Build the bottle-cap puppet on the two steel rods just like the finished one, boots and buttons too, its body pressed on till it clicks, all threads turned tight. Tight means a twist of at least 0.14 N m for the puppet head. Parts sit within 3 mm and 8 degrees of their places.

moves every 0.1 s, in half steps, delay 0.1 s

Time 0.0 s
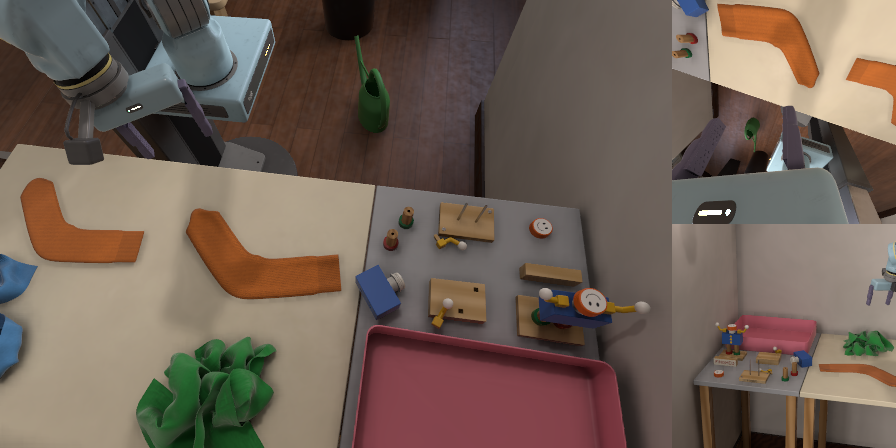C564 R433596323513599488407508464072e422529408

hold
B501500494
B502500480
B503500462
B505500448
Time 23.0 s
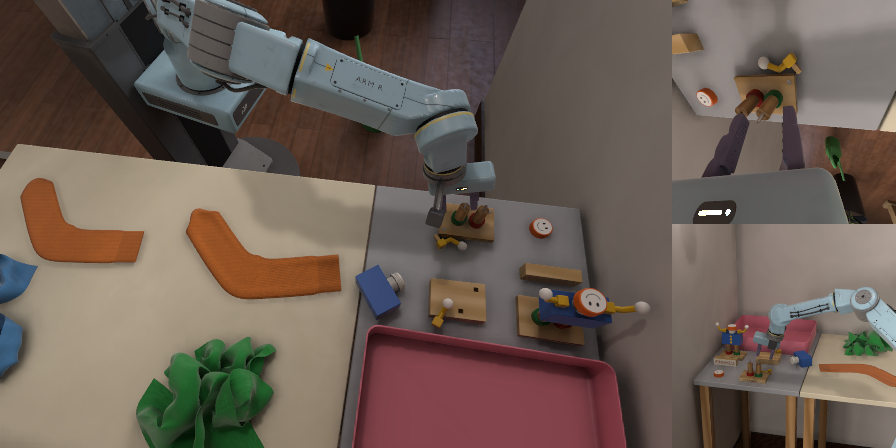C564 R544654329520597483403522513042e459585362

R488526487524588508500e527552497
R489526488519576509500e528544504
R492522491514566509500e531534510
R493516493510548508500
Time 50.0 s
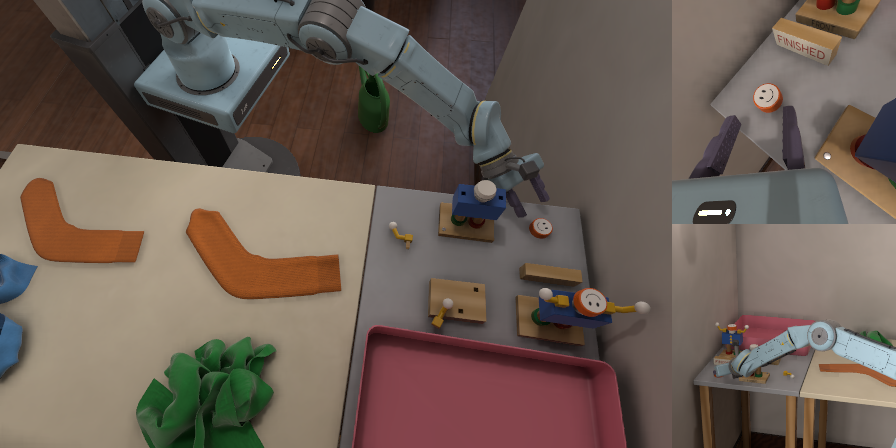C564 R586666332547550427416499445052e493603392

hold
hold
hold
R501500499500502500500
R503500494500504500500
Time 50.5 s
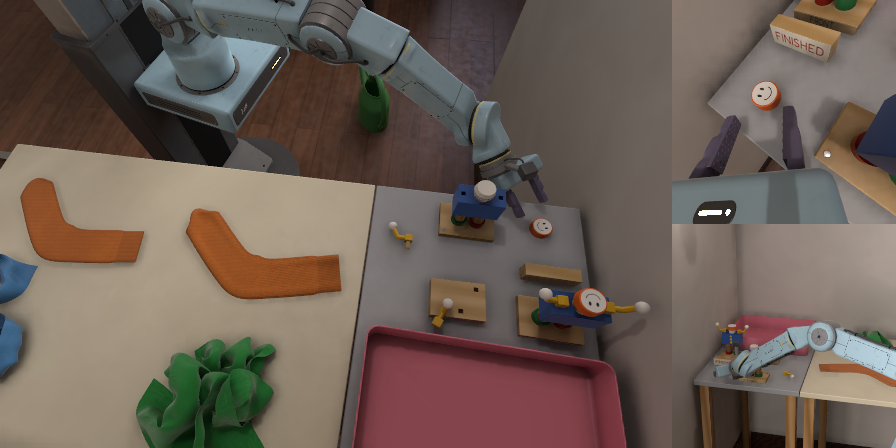C564 R586666332547550427416499446052e494603392

R509508483
R517516474
R523524468
R525524469
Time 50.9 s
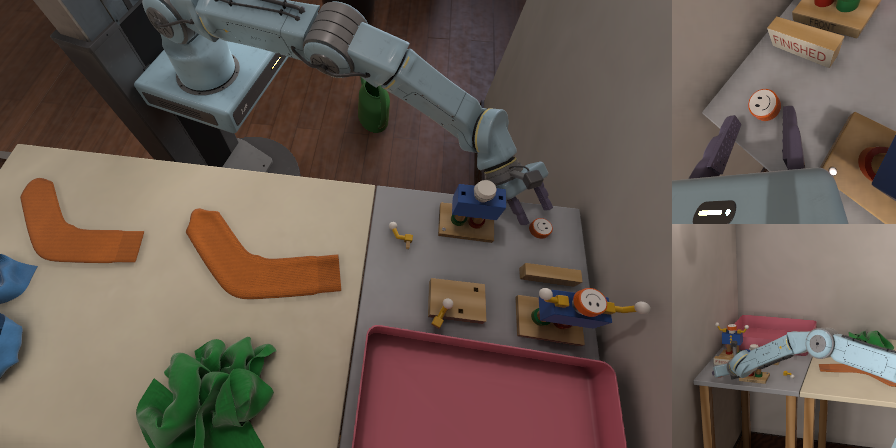C564 R589668328545550426415499447052e494609391

R519518477
R513510488
hold
R501502499
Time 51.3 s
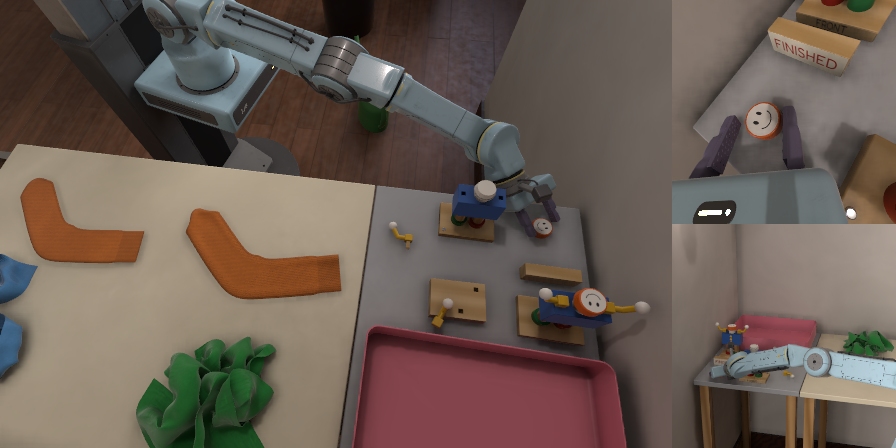C564 R592672324546550426415499447052e496626393

hold
R500500500500502500460
R501500501500502500460
R501500501500500500460
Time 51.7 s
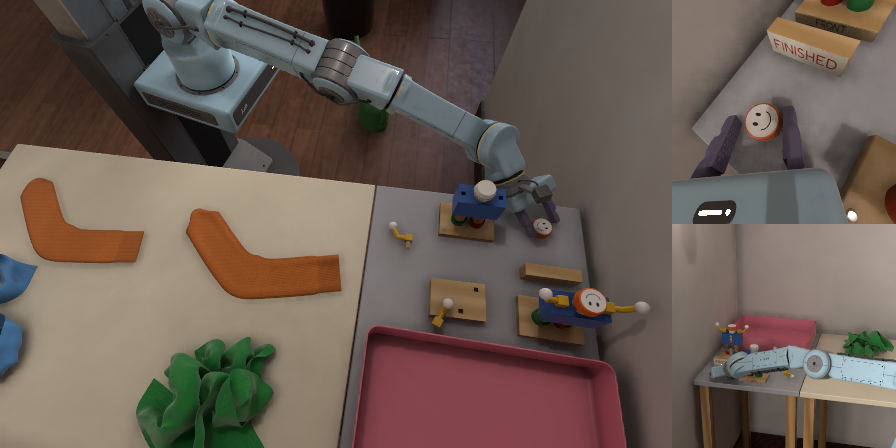C564 R592672324545550426415499448047e496628393

R499500499500500500460
hold
R500500500
hold
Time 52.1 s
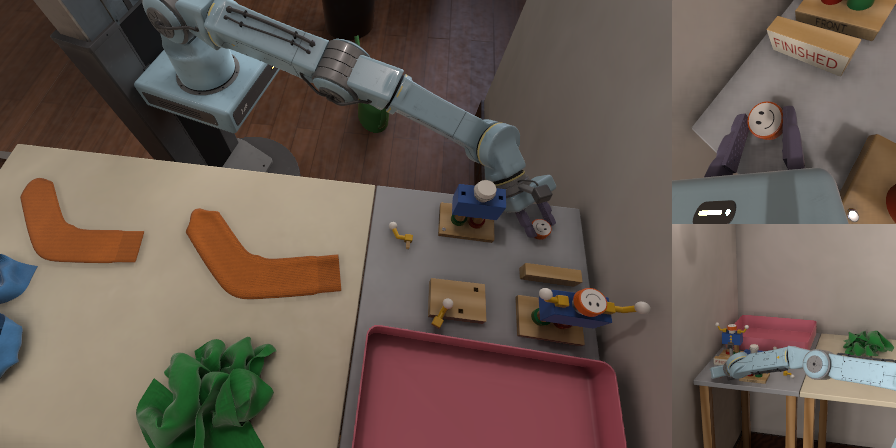C564 R592672324545550426415499448040e496628393

hold
R501476501
R503446500500498497500
R503412500501494489500
R504390502502490482500
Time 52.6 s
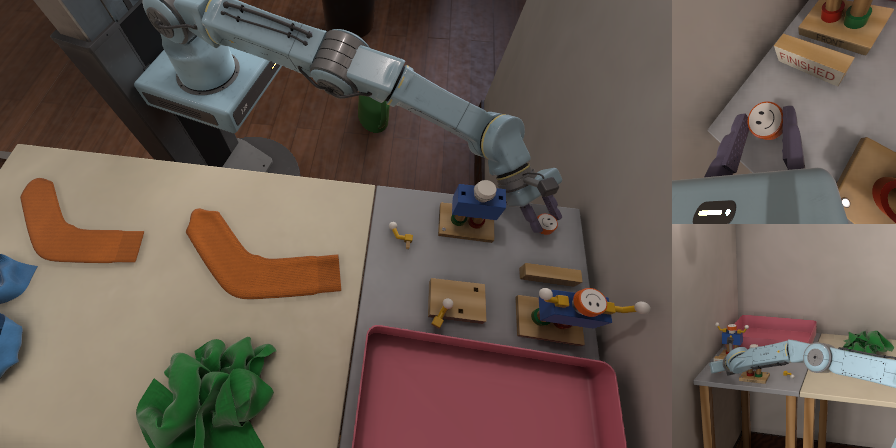C564 R593664324547549426415501447040e496623392

R501378501502488479500
R500380503502484476500
R489400502502474482500
R476426503503464489500
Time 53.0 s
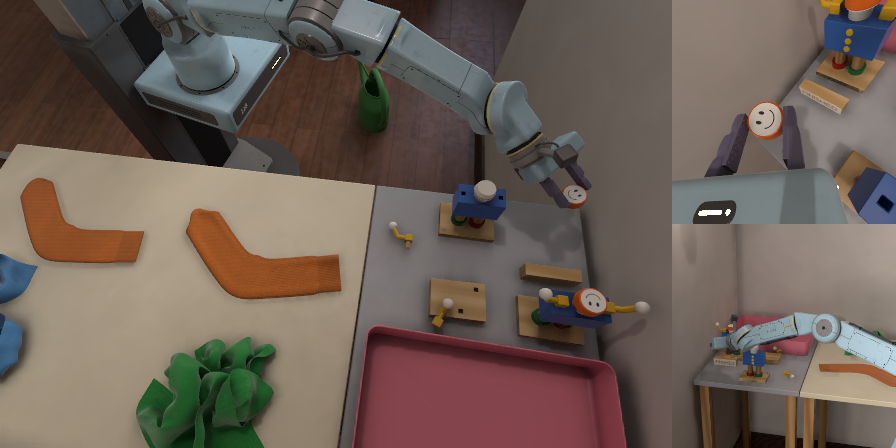C564 R593638325562541433423515438040e490597388

R469466501503464497500e434442449
R467490503501464501500e429472432
R467500503499464501500e430490429
R467498503497466500500
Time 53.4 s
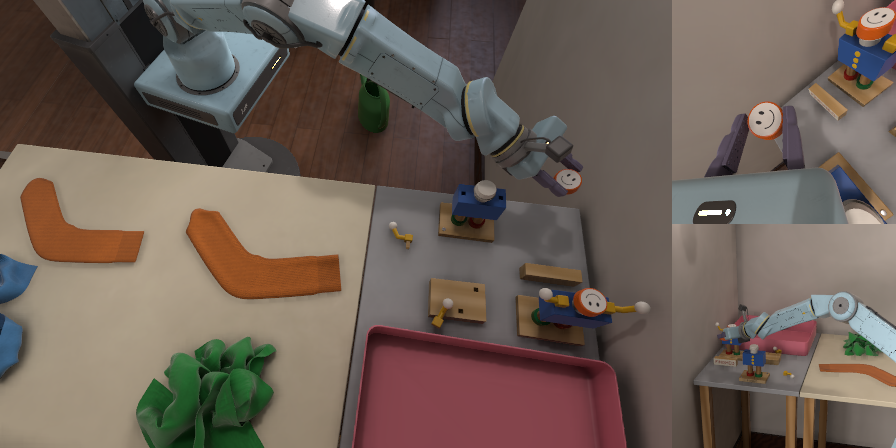C564 R586632325578541453443517420040e476583378

R463500504496462504500
R446502503492452512500
R432502503489442521500
R426504502488438522500
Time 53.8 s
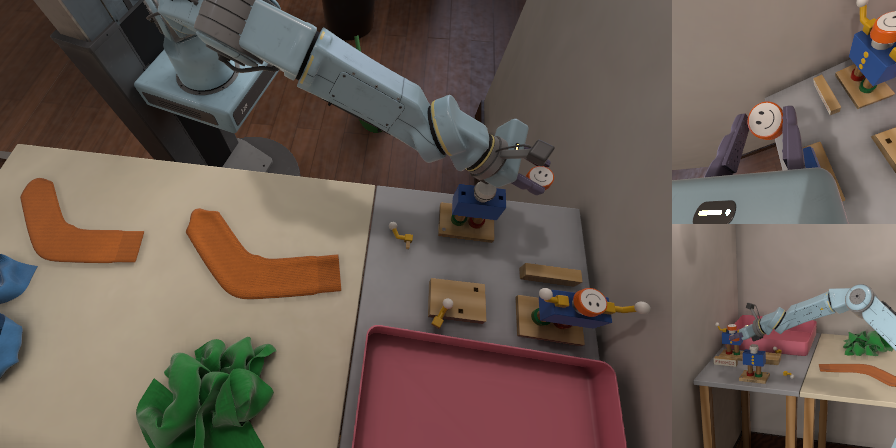C564 R576631327587545478470510405040e462581366

R428506504488438516500
R439508502490448507500
R459508500494462497500
R480506502497478494500
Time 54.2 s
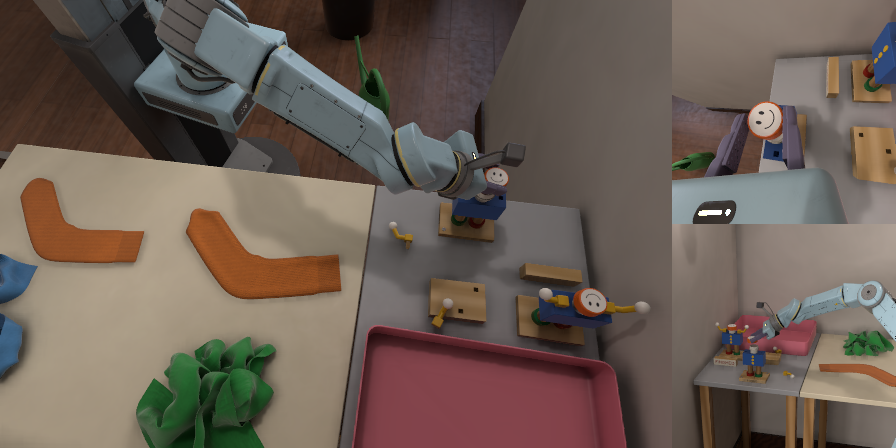C564 R561633327585553509510501401040e451579360

R493502498499492496500
hold
hold
R500500500
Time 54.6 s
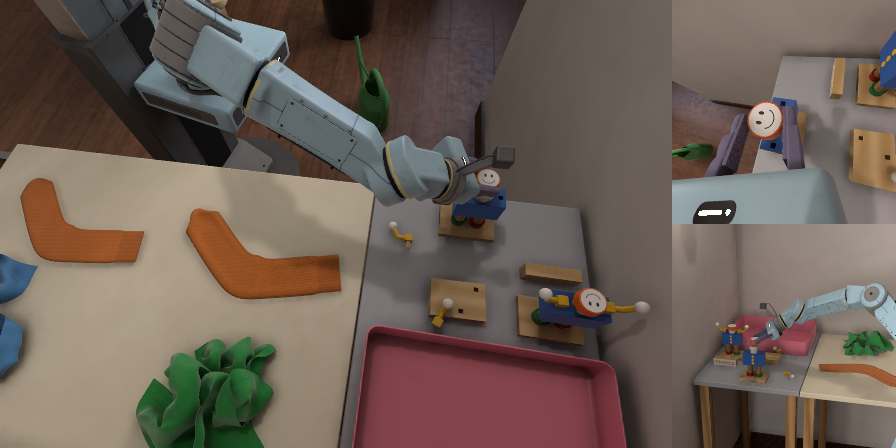C564 R560633327585551514517500401040e448582357

hold
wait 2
R506504500
R511510501497498500500
R510514499
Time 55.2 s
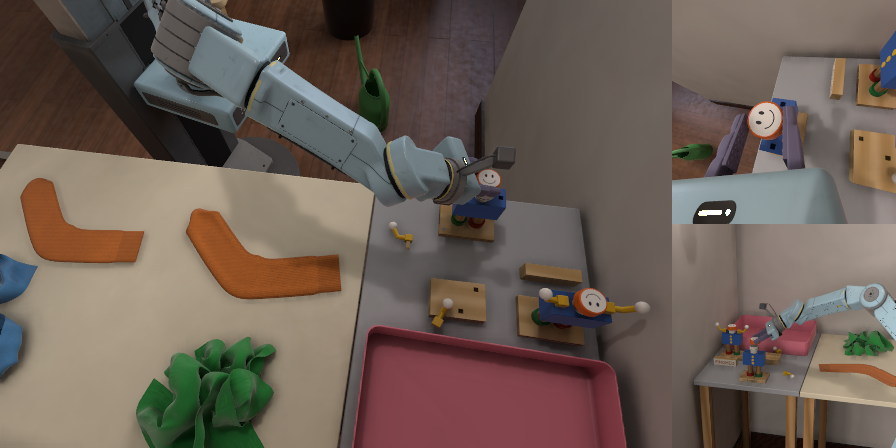C564 R560634328585551514517500401040e449582357

R504512499500500500500
R500512500
R501514501
R500516500
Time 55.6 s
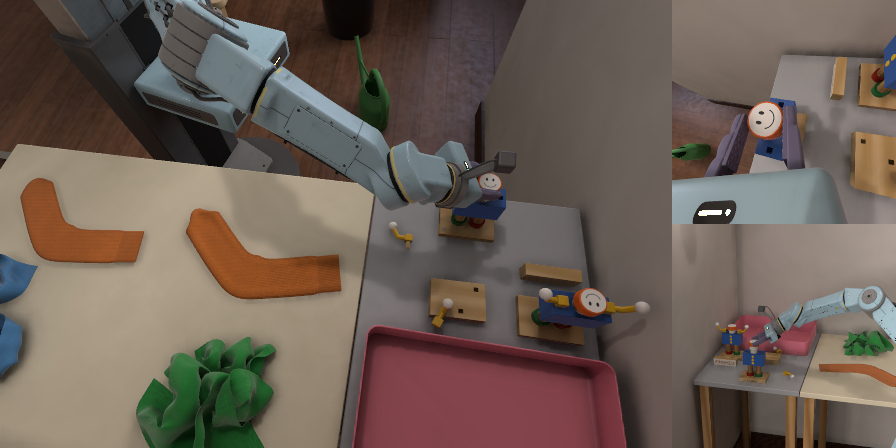C564 R561637328585551514517499402040e450585357

R500514500
R500508500
R500506500
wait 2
R496504498499516501500
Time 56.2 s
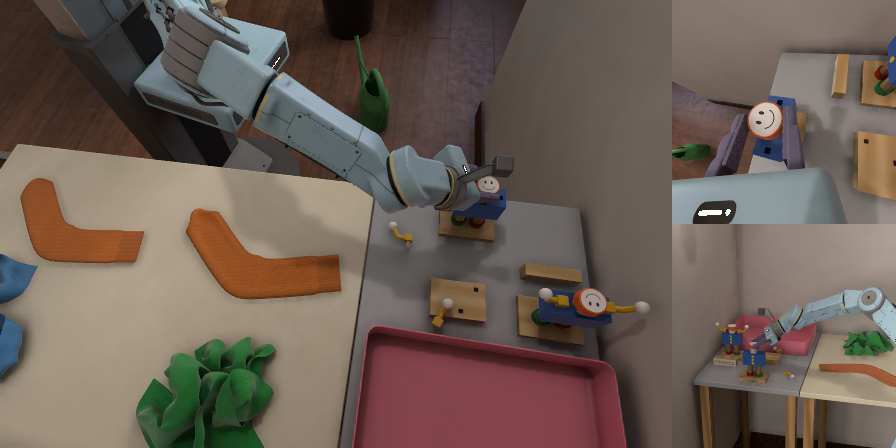C564 R561639328585550515517499401040e450586356

R494504497500534500500
R493504498500544500500
R493504498499550501500
R492506500499554501500
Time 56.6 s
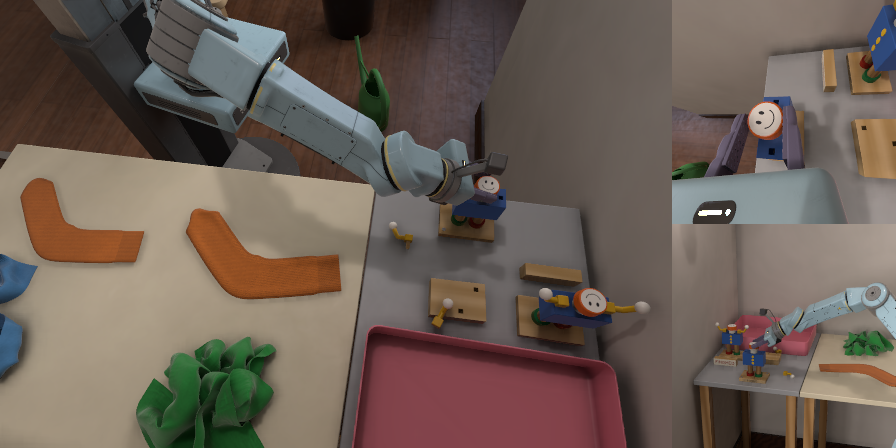C564 R560639327586550496496499400040e447581357

R490506501499558501500e513470523
R490506501500560503500e534462540
R491508502501562501500e553464552
R491508505500568500500e567472558
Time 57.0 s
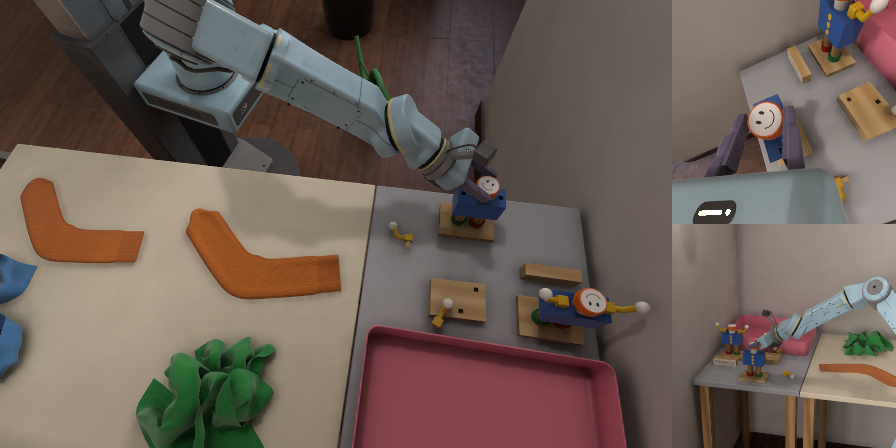C564 R558639327577550460455499411040e449574362

R490508507499572501500e576484563
R491510508500574500500e581500562
R492510510500572500500e581516559
R492510510501572501500e581530556
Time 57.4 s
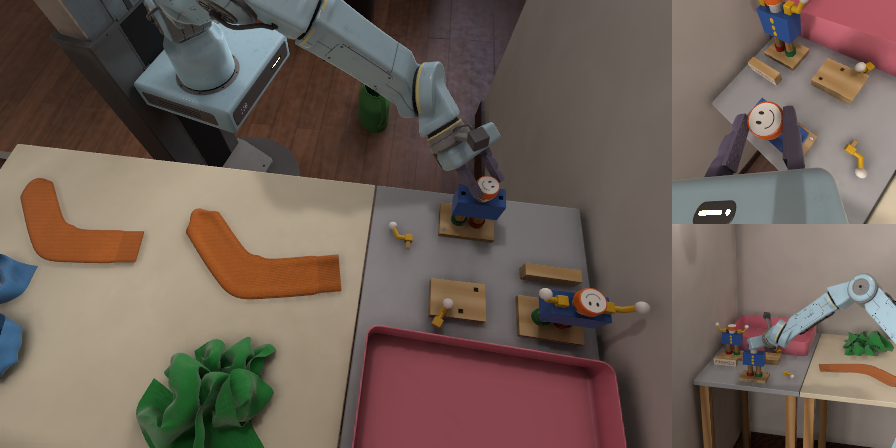C564 R555638328547549427416499446040e464570375

R494510511501570501500e580544552
R494510511501572501500e581560550
R497512511501562501500e572568543
R498512510501556501500e563576537
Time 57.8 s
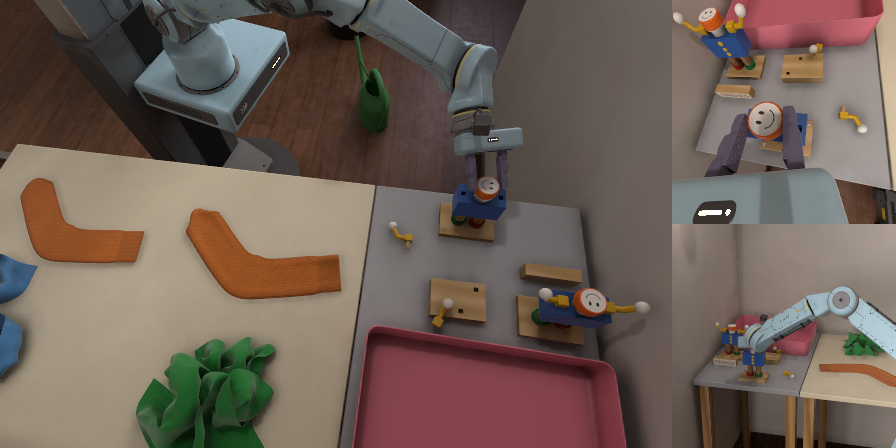C564 R554638331503549413400499497040e481578387

R500512508501550501500
R498512507501540501500
R500512506501532501500
R497512506501526501512
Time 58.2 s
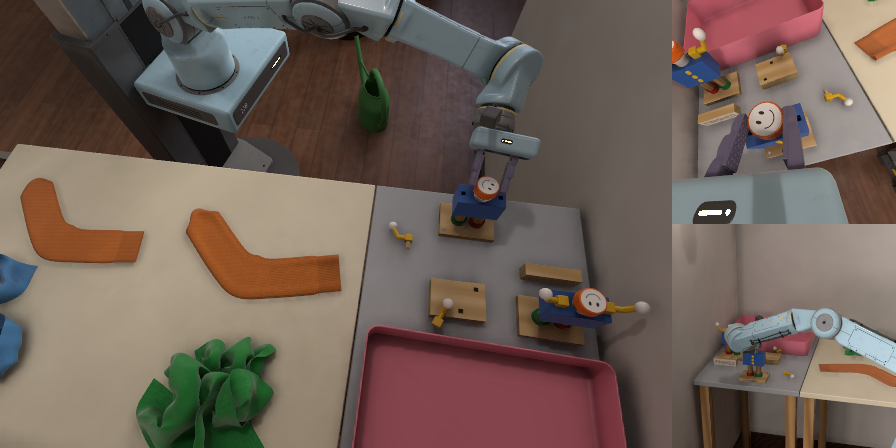C564 R554638333471549417406500533040e492593395

R493512504501514501500
R493504501503500500500
R494494497507482496500e470440470
R499498493512468495500
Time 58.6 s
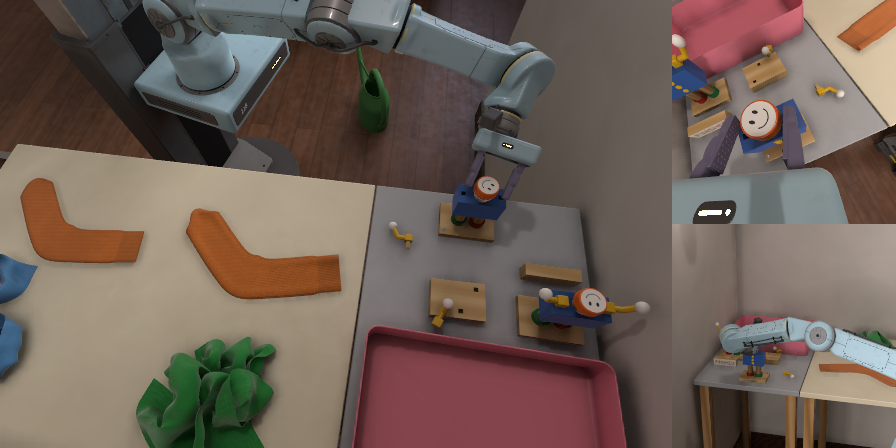C564 R553639333462549422410499543052e495600396

R499498490516458494500
R502500490523448495500
R502498487527440497500
R503498486527434500500e411450430
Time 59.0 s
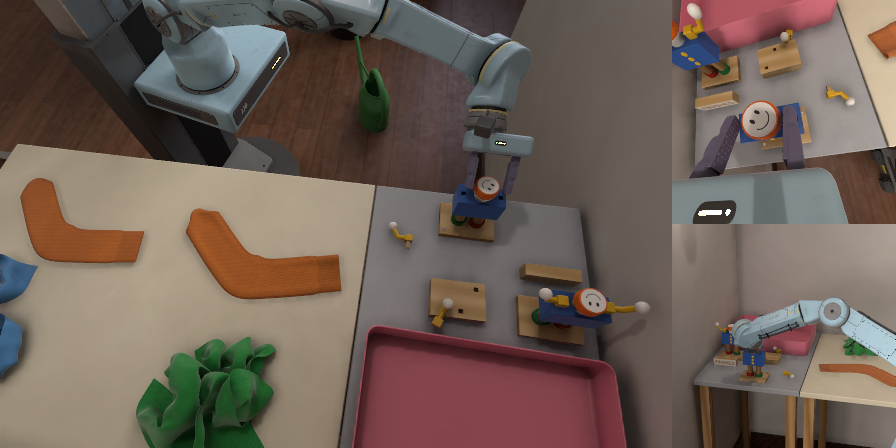C564 R553639332488560421401499514052e483583387

R505500487527432503500e417476427
R506500486527432505500e422496430
R506498486524436508500e438514438
R508500488524440511500e453530446
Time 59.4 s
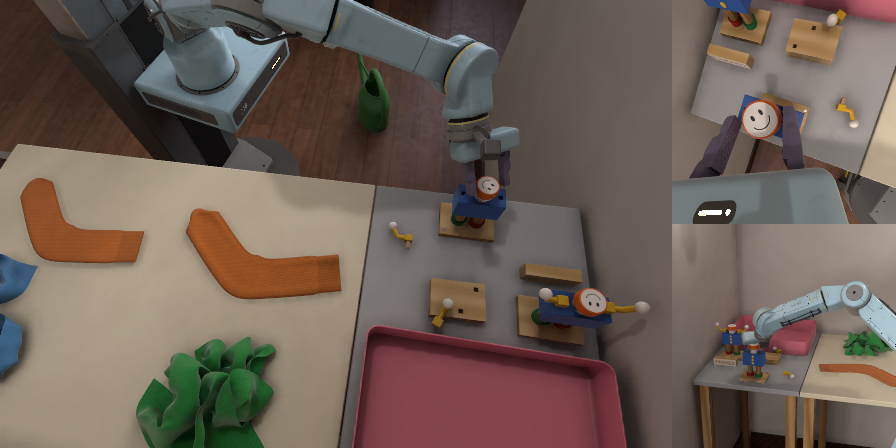C564 R554639329523575438407498463052e466576372

R509502489522442512500e465544450
R509502489519442515500e481556458
R508504490516444518500
R509504492513444518500
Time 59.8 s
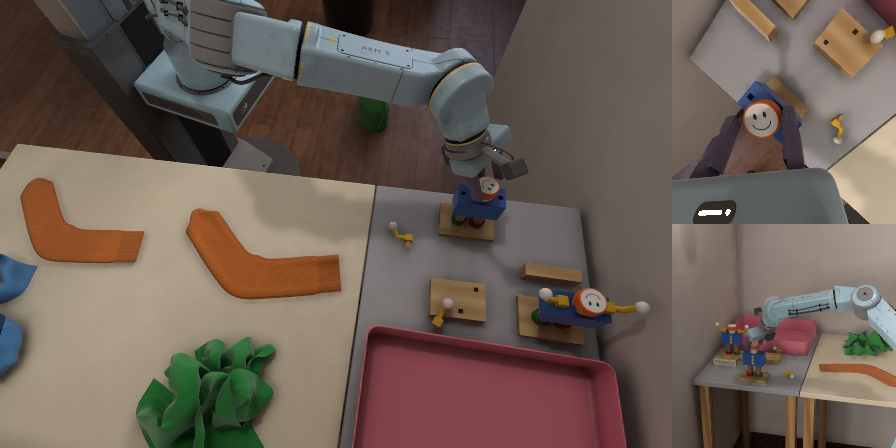C564 R556639327537586464432498426052e458584362

R512502495511440517500e527570494
R513502496506438516500e541576503
R510506493505440514500e554562524
R510506499502444509500
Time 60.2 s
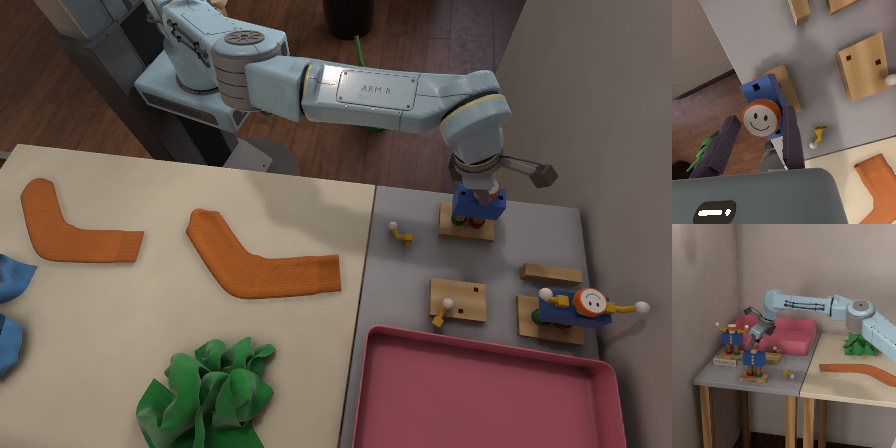C564 R558639326535593488471499404052e463599360

R510504502500452503500
R504500499499472501500
R503500500
hold
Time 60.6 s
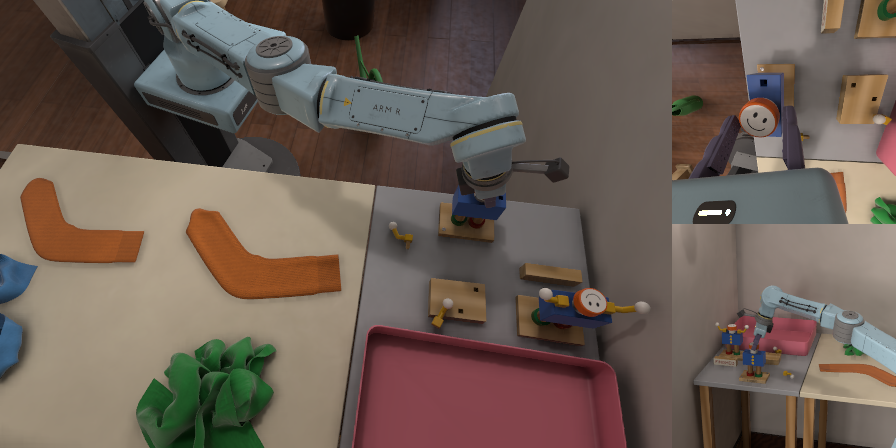C564 R560640326533594501505499400052e473605366

R500500500500500500500
hold
hold
R503498506
R504496510500500500460
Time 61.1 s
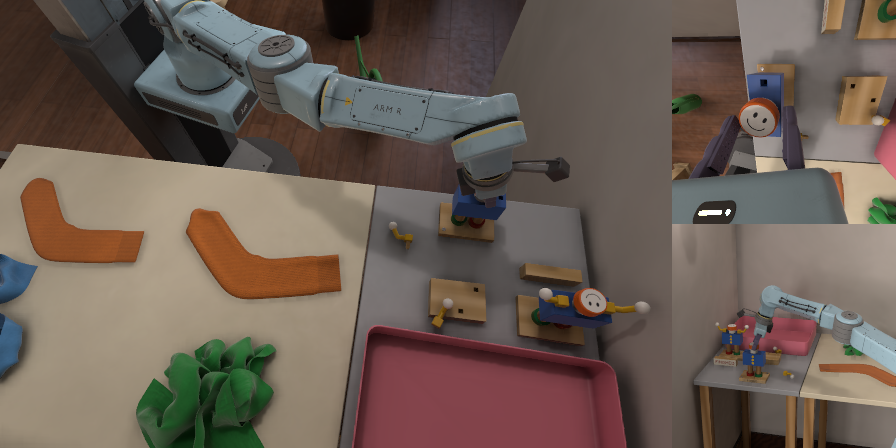C564 R560640326533594501505499400052e474605366

R501496507500500500460
R500498503500500500460
R500500500500500500460
hold
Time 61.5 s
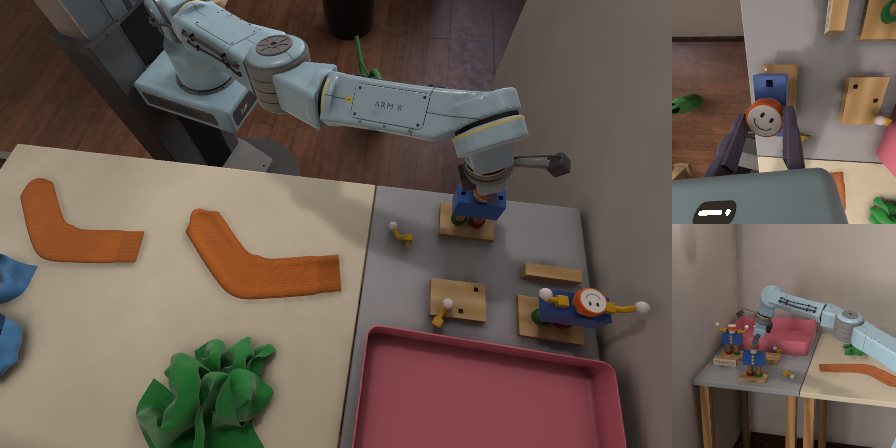C564 R560639327533594501505499400040e473604366

hold
R499498499500504500500
R496498498500524500500
R493498498500546500500
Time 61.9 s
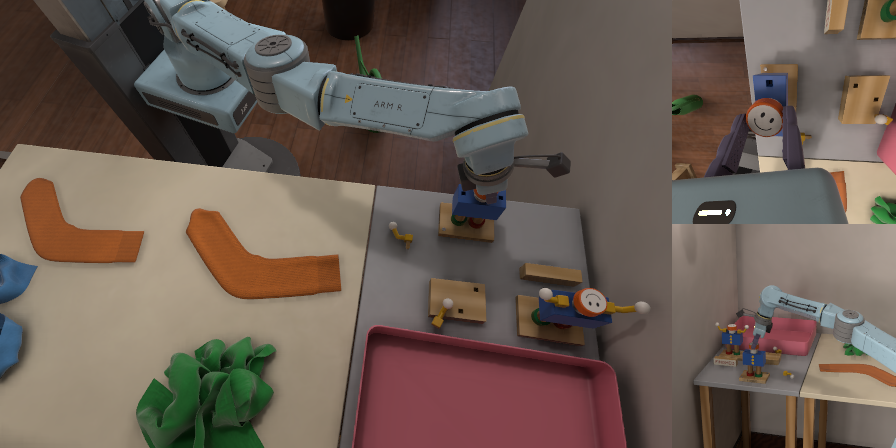C564 R560639327533594500502499400040e472604366

R489498499499562499500
R487500501500574497500
R487500504500580500500
R490500507500578500500e502468511
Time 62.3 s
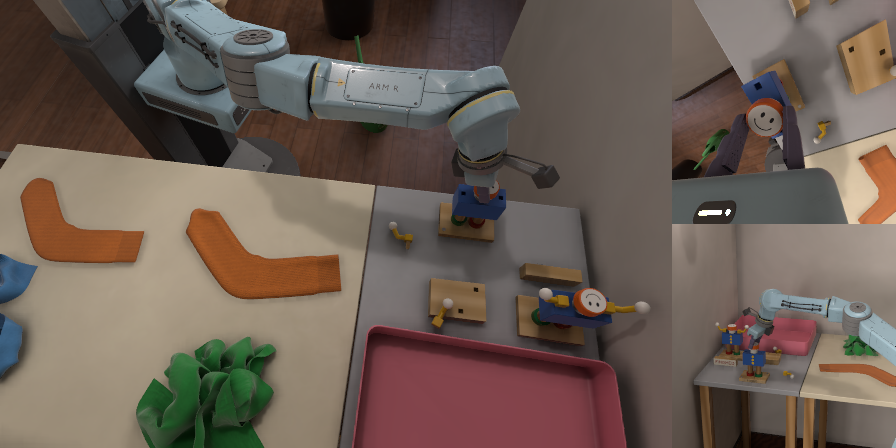C564 R558640328530594483454499411040e465598362

R490500509500580500500e512472519
R491500511500586500500e524472532
R491500514500588500500e535480538
R495502515500588500500
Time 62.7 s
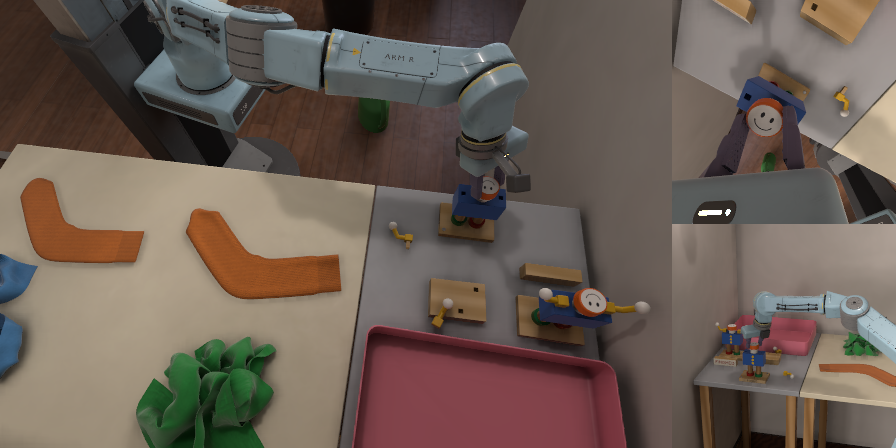C564 R555640329515594469411499455040e468591366

R496502517500592500500
R499502517500588500500
R502502514500574500500
R499502511499546501512
